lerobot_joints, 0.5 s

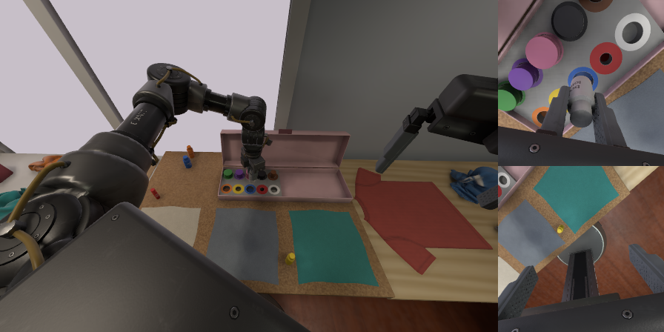R joints 161 14 -123 117 -44 56 -164, 371 -109 1280, 0 0 -100, 0 -100 0, 110. L joints 97 33 -112 100 -71 2 125, 522 258 917, -1 0 -100, -52 -85 0, 28. Torso joints 765. Base. Head 30 47. Camera 119 40 1461, 59 34 -73, 50 -87 0
{"right_j1.pos": 161.3, "right_j2.pos": 14.0, "right_j3.pos": -122.7, "right_j4.pos": 116.9, "right_j5.pos": -44.5, "right_j6.pos": 55.9, "right_j7.pos": -163.9, "right_grip.pos": 100, "left_j1.pos": 96.6, "left_j2.pos": 33.2, "left_j3.pos": -111.9, "left_j4.pos": 100.3, "left_j5.pos": -71.3, "left_j6.pos": 2.5, "left_j7.pos": 125.0, "left_grip.pos": 25, "t1.pos": 764.9, "forward.pos": 0.0, "left.pos": 0.0, "turn_left.pos": 0.0, "pan.pos": 30.1, "tilt.pos": 46.9}

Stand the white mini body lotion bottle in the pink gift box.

{"right_j1.pos": 161.1, "right_j2.pos": 13.9, "right_j3.pos": -122.6, "right_j4.pos": 117.1, "right_j5.pos": -44.3, "right_j6.pos": 55.5, "right_j7.pos": -163.6, "right_grip.pos": 100, "left_j1.pos": 96.0, "left_j2.pos": 19.3, "left_j3.pos": -114.2, "left_j4.pos": 89.0, "left_j5.pos": -67.5, "left_j6.pos": 6.2, "left_j7.pos": 128.4, "left_grip.pos": 19, "t1.pos": 766.7, "forward.pos": 0.0, "left.pos": 0.0, "turn_left.pos": 0.0, "pan.pos": 30.0, "tilt.pos": 47.1}
